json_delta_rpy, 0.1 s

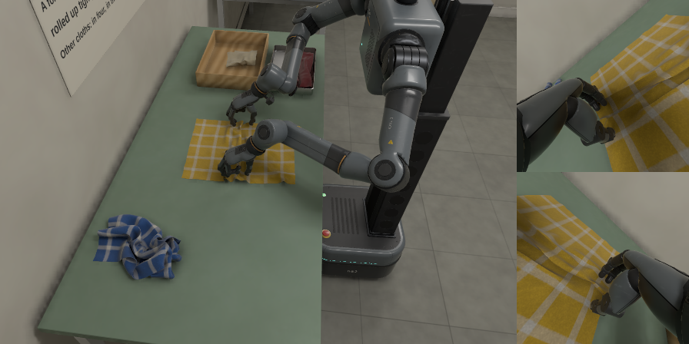R 533 32 28, 0 0 -100, 100 4 0, 46, tips 16 15 123, 26 79 124, 6 78 125, -13 40 67. L 523 290 28, 1 1 -100, -100 -5 -1, 46, tips 17 -16 123, 26 -78 125, 6 -79 124, -13 -40 66. Base. Camera 390 1151 963, 5 -68 -73, -100 -8 1

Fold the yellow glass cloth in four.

{"right": {"position": {"x": 0.2, "y": -0.6, "z": 2.4}}, "left": {"position": {"x": 0.1, "y": 0.5, "z": 2.5}}}
